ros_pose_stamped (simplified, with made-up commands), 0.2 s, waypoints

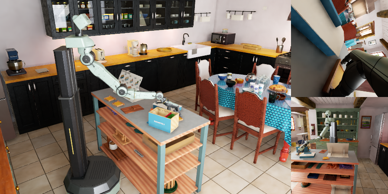R 846 -5 18, 23 -44 -87, 88 48 -1, 79, tips 20 -10 148, 19 123 149, 8 53 89, -13 49 79. Base. Camera 554 -1878 1007, 1 92 -39, 100 -1 -1
pose: {position: {x: 0.8460, y: -0.0052, z: 0.0184}, orientation: {x: 0.490, y: 0.833, z: -0.136, w: 0.220}}
gripper: {position: 0.0788}
thumb: {thumb_x: 0.0196, thumb_y: -0.0102, thumb_z: 0.1482}
index: {index_x: 0.0192, index_y: 0.1229, index_z: 0.1490}
middle: {middle_x: 0.0084, middle_y: 0.0526, middle_z: 0.0894}
ring: {ring_x: -0.0134, ring_y: 0.0487, ring_z: 0.0794}
base: {forward: 0.0000, left: 0.0000, turn_left: 0.000}

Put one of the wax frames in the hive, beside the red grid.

pose: {position: {x: 0.8461, y: -0.0050, z: 0.0185}, orientation: {x: 0.492, y: 0.832, z: -0.134, w: 0.220}}
gripper: {position: 0.0721}
thumb: {thumb_x: 0.0196, thumb_y: -0.0047, thumb_z: 0.1492}
index: {index_x: 0.0192, index_y: 0.1169, index_z: 0.1500}
middle: {middle_x: 0.0083, middle_y: 0.0516, middle_z: 0.0881}
ring: {ring_x: -0.0134, ring_y: 0.0482, ring_z: 0.0796}
base: {forward: 0.0008, left: 0.0000, turn_left: 0.000}
